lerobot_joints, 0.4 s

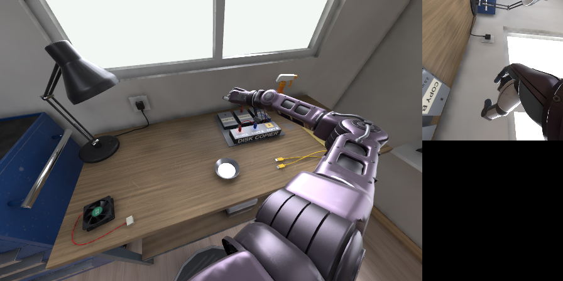R joints -25 84 21 88 134 -16 -106, 526 -506 172, 74 -38 -55, 60 75 30, 26, tips 13 13 91, 13 66 92, 5 37 62, -8 34 55, -18 33 50. Torso joints 601. Base. Head -39 46. Camera 113 -54 523, 54 -43 -72, -62 -78 0
{"j1.pos": -25.4, "j2.pos": 83.6, "j3.pos": 20.8, "j4.pos": 88.3, "j5.pos": 133.8, "j6.pos": -16.3, "j7.pos": -105.9, "grip.pos": 32, "thumb_x.pos": 12.9, "thumb_y.pos": 12.9, "thumb_z.pos": 90.6, "index_x.pos": 13.1, "index_y.pos": 66.0, "index_z.pos": 91.6, "middle_x.pos": 5.3, "middle_y.pos": 36.6, "middle_z.pos": 62.1, "ring_x.pos": -8.0, "ring_y.pos": 33.5, "ring_z.pos": 55.4, "little_x.pos": -18.2, "little_y.pos": 33.2, "little_z.pos": 50.4, "t1.pos": 601.1, "forward.pos": 0.0, "left.pos": 0.0, "turn_left.pos": 0.0, "pan.pos": -38.6, "tilt.pos": 45.9}

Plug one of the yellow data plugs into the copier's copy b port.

{"j1.pos": -44.1, "j2.pos": 80.2, "j3.pos": 46.4, "j4.pos": 91.3, "j5.pos": 110.5, "j6.pos": -30.6, "j7.pos": -77.1, "grip.pos": 33, "thumb_x.pos": 13.0, "thumb_y.pos": 12.6, "thumb_z.pos": 90.8, "index_x.pos": 13.0, "index_y.pos": 66.2, "index_z.pos": 91.7, "middle_x.pos": 5.3, "middle_y.pos": 36.8, "middle_z.pos": 61.4, "ring_x.pos": -8.0, "ring_y.pos": 33.4, "ring_z.pos": 55.4, "little_x.pos": -18.1, "little_y.pos": 33.2, "little_z.pos": 50.5, "t1.pos": 601.1, "forward.pos": 0.0, "left.pos": 0.0, "turn_left.pos": 0.0, "pan.pos": -38.7, "tilt.pos": 45.9}
